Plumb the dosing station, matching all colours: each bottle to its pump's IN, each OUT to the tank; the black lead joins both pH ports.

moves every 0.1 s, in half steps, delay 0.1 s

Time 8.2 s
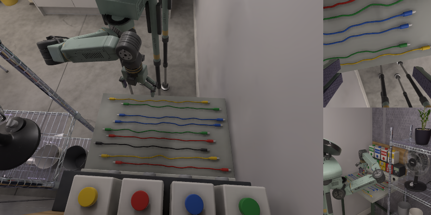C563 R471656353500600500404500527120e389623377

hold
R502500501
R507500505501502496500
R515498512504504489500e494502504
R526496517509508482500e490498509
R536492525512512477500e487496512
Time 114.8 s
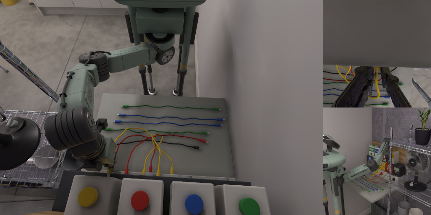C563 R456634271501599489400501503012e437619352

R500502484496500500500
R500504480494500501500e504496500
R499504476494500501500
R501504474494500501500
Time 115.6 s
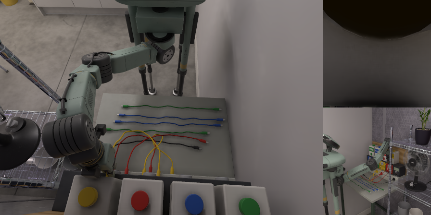C563 R456634267500599488400500503012e439618350

R500500502500500500500
R500500504
R500500504
R500500502502500500500
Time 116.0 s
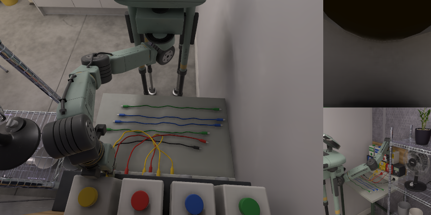C563 R456634267500599488400500503012e439618351

hold
hold
R500500504500500500510
hold
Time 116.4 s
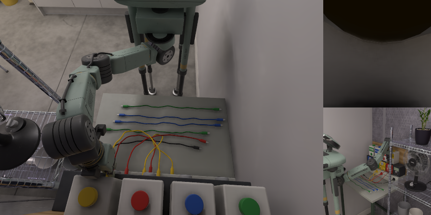C563 R456634267500599489400500503012e439618351

hold
hold
R500498502
R500486522500496500500
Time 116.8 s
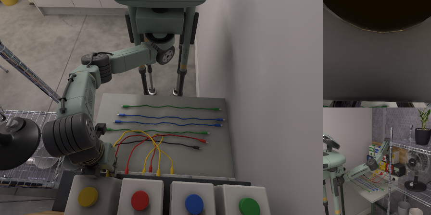C563 R456634268500599489400500503022e439618351

R503472546500492500500
R507468580500482500500e457490551
R517474601502474500500e449488568
R540480592502472500500e464486556
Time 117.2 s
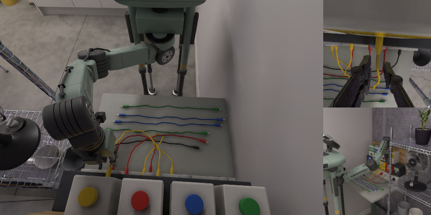C563 R457629277500599488400500496022e433617357

R562486568502474498500e485488530
R563494539504478498500e501492506
R550498519504484500500
R566500513502482500500
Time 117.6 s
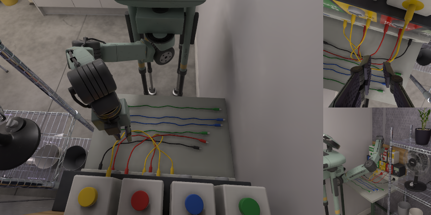C563 R469626293503599489403500476022e429614365

R586498515502476500500
R594496514502474500500e529492471
R584496513502478500500e529488475
R566498511500484500500e524492479
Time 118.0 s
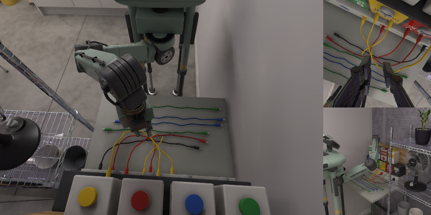C563 R486626296504600491408500461022e435613359

R557500510500484498500e520498482
R572514512500480498500e523504473
R592532514502474500500e528510465
R598556515502468500500e528520459
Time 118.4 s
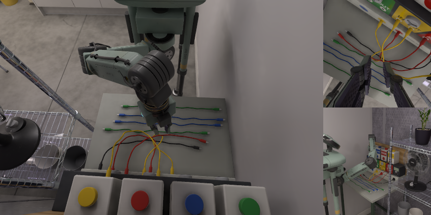C563 R498626298505599491413500451022e438613355

R594574516500466500500e524532459
R588586514500466500500e521540457
R586590515502466500500e525542457
R580594513502468500500e526544459
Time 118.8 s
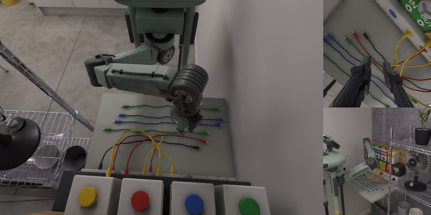C563 R521644301506600494430500429022e446620344

R576598514500468498500e528548459
R574600512500466498500e530550460
R570596510500468500500e534550462
R559590510500472500500e529546469
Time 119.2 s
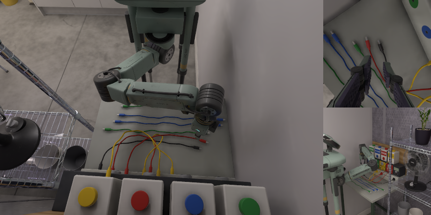C563 R536662304507600496447500415022e451628337

R547580509500476500500e523540475
R525558505500484500500e509530487
R510538503500490498500
R500518500
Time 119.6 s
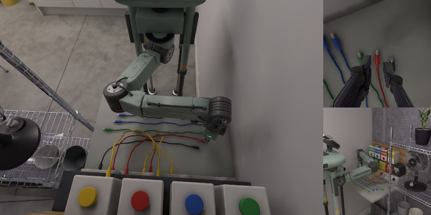C563 R546679306507600497462500407022e456636332

hold
hold
hold
R486520504
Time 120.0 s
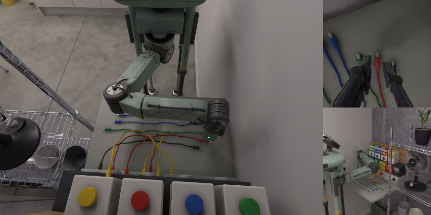C563 R546681306508600497464500407022e456638332

R473540509
R473548509
R485544506
R494538503
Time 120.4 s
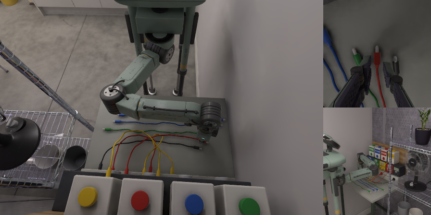C563 R541690307508600497464500407022e450644333

R498528500e498508500
R498514500
hold
hold
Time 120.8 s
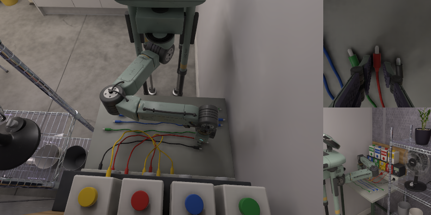C563 R541694308508600497464500407022e450645333

R500502500500500502478
hold
hold
hold
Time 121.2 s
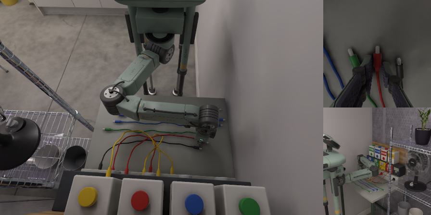C563 R541694308507600497464500407014e450645333

hold
hold
hold
hold
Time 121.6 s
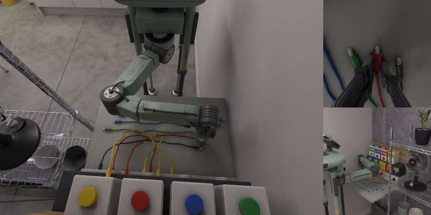C563 R541694308507600497464500407013e450645333

hold
hold
R500474500
R500448500500504500500
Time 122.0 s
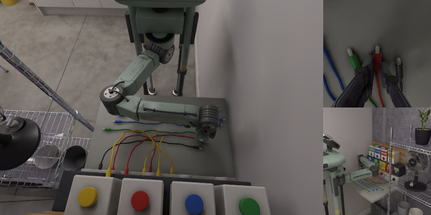C563 R541692308507600497464500407012e450644333

R500442500500508500500
R500452500502514500500e504470504
R494442497502522500500e503460508
R485422494500528500500e498452514
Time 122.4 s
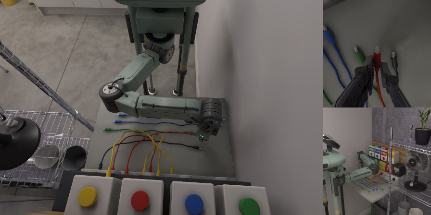C563 R540680307507600497454501411012e451637334

R471404489500534500500e490448521
R456396485500540500500e487442528
R443392480500544500500e484440534
R439396481500544502500e484444536
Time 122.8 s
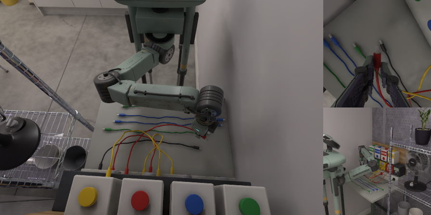C563 R533661305506600495434501425012e449628338

R441408480500538502500e488450534
R450424483500532502500e491458529
R460446486500526500500
R466458488500520500500
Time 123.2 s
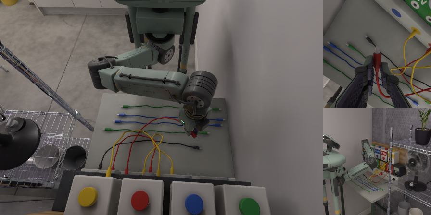C563 R521642301505600494416501446012e446616346

R458452485500524500500
R443442480500530502500
R443450480500528502500e493472525
R452466483500522500500e492478521
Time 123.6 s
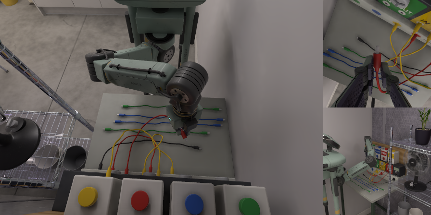C563 R510631297503600494407501463012e445611350

R452474483500520500500
R443476480500522502500
R439484481500522502500
R439492479500522500500
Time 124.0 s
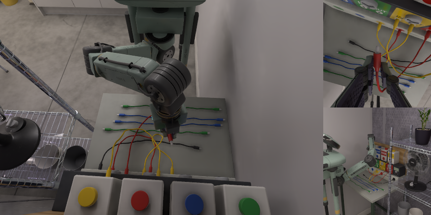C563 R501626294502600493403501477012e443609353

R445500476498522500500e487498513
R455508471498520502500e493498509
R465516458500522502500e504502496
R476520446500522500500e514506482
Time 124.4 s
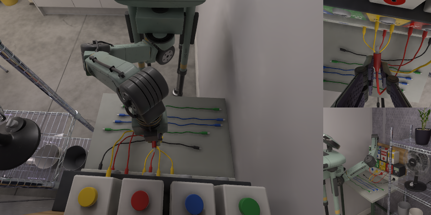C563 R489627287501600493400500494012e441610355

R484522445500518500500e520508478
R493520453498512500500
R499518454
R499518454
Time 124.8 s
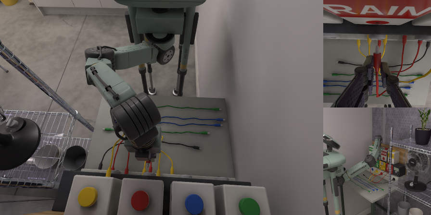C563 R486631277500600493400501504012e444611351

R499512470
hold
hold
hold
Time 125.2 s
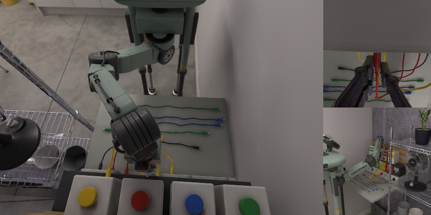C563 R486633272500600492400500504012e447613347

hold
R501500492
R502502484
R500502482502502502500
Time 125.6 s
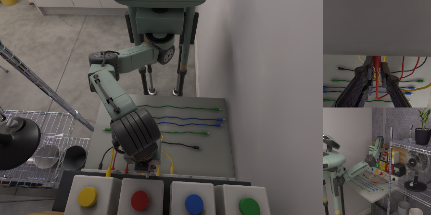C563 R486633270500600493400501504012e449613346

R500500484500500502500
R500500484498500500500
R500500484496500500500
R498502480494500501500
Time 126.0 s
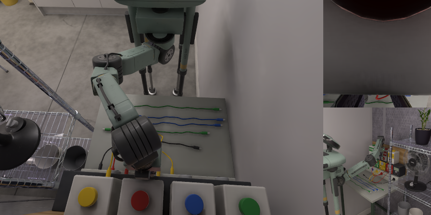C563 R486633268499600493400500504012e452613344

R497504474494500501500
R497504474494500499500
R497504472
R498504478e504496500
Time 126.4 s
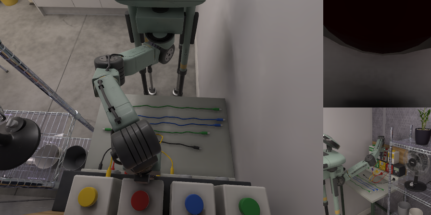C563 R486633266500600492400500504012e453614343

R498504480
R499502492496502500500
R500500502500502500500
R500500504
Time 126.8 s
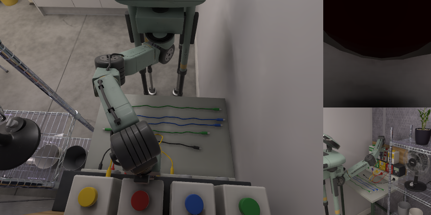C563 R486633266500600493400500504012e453613343

R500500504
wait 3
R500500500500500500500
hold
hold
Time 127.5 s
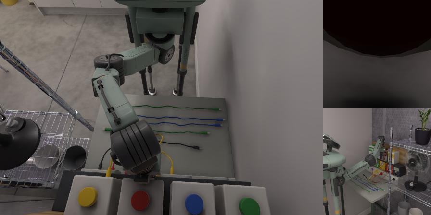C563 R486633266500600492400500504012e453613344

hold
R500500502500500500510
R500500502500500500509
hold
hold
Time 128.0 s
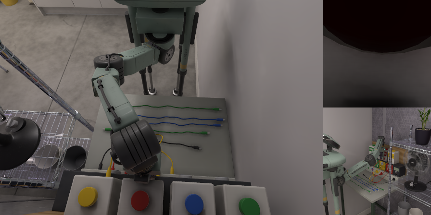C563 R486633266500600492400500504022e453613344

R501494508
R501480528502496500500
R504470556502486500500
R505472586500470500500e449488546
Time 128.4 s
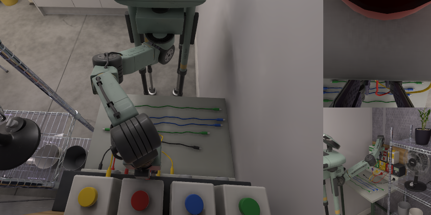C563 R487630272500600493400500500021e450612347

R513478599500460500500e443492551
R528484587502460500500e464496534
R541490564502466500500
R544496533502474500500
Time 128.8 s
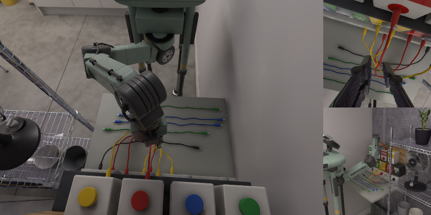C563 R492626289501600492404499473021e441610355

R546502515502478500500
R559510510502476500500
R564514511502474500500e522504477
R553512510500478498500e516502484
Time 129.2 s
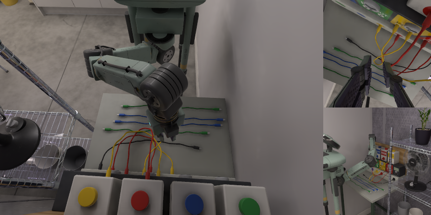C563 R504628292502600494410499456021e445611350

R545520509500478498500
R553542508500472500500
R563566509500464500500
R566584511500456498500e506546467
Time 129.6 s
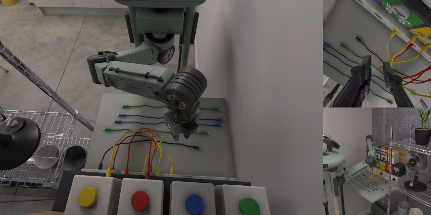C563 R514634294504600494419499441021e447614347

R560596512500452498500e504552467
R557604510500452500500e506558467
R557606510500452500500e510562467
R555608510502450498500e514566466
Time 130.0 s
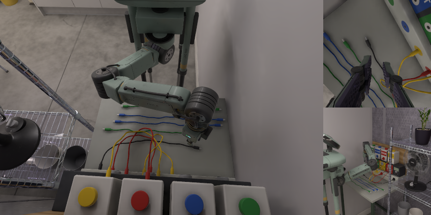C563 R528658297506600496448499415021e449628338

R549600509502454498500e513560472
R539590508500460500500
R527572507498470500500
R514550502500480498500
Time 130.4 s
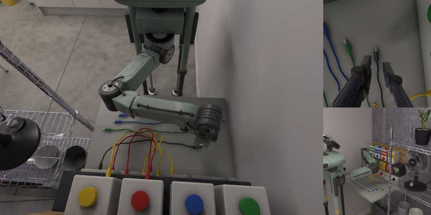C563 R536676298507600498473500404021e452637334

R504530500500490498500
R500514500
hold
hold
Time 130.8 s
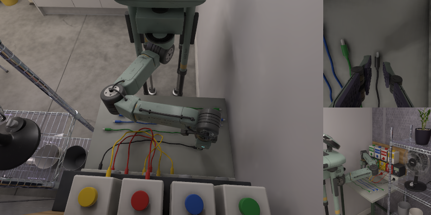C563 R537681298508600498479500402021e452642333

R484518504
R470540505e471520513
R470548505e468522516
R482544504
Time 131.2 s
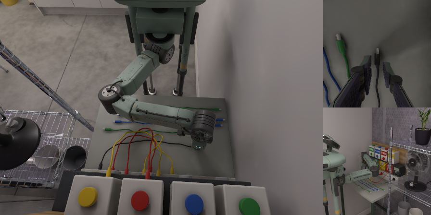C563 R533688299508600498479500402021e447646335

R492538501
R498530500
R500516500
hold
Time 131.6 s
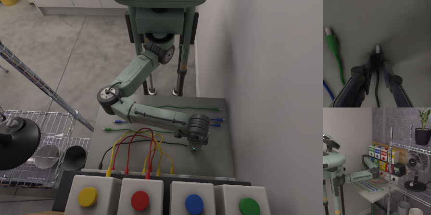C563 R532694299508600498479500402021e446649335

R500502500500500500479
hold
hold
hold
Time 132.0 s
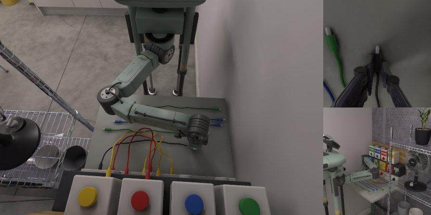C563 R532694299507600498479500402013e446649335

hold
hold
hold
hold
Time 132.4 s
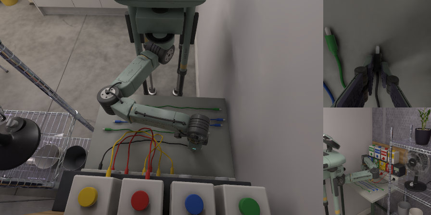C563 R532694299507600498479500402012e446649335

hold
hold
R498472498500502500500
R496448498
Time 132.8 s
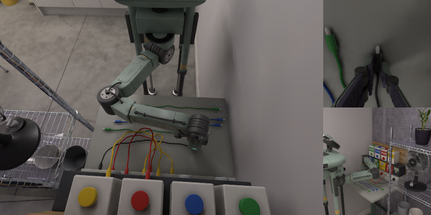C563 R532692299508600498478500402012e446648335

R494444499500506500500e500466504
R490450499500510500500
R482440498500514500500
R474422499500518500500e490452517
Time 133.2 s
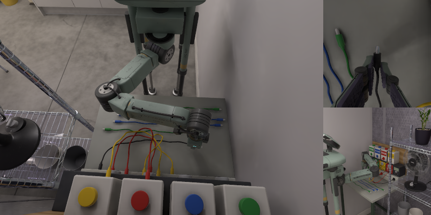C563 R530682299508600498474500404012e445643336

R464402504502524500500e484418534
R457390511500526500500e481414542
R453384513500528500500e483426542
R453388513500528500500e488438540
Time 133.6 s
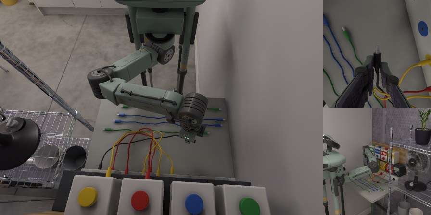C563 R522660300508600496457500410012e442629343

R453386513500528500500e492440539
R451388515502528500500e496444539
R441394515502528500500e492448541
R429410512500528502500e485460544
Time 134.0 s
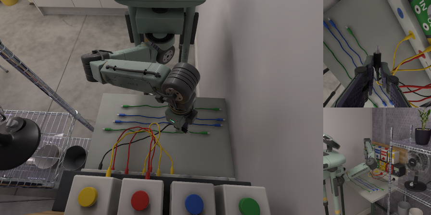C563 R512636304508600495439501421012e440616351

R405442511500528502500e466480552
R386476507500528500500e448502558
R377490499496528496500e440516561
R379486495491528495500e446516560
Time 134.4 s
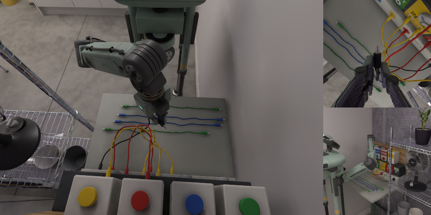C563 R490625305507599493424501435012e433612362

R384470491489528495500e460508555
R386458486489528493500e473500547
R389470480491528493500e478504537
R389496476495530494500e479512530
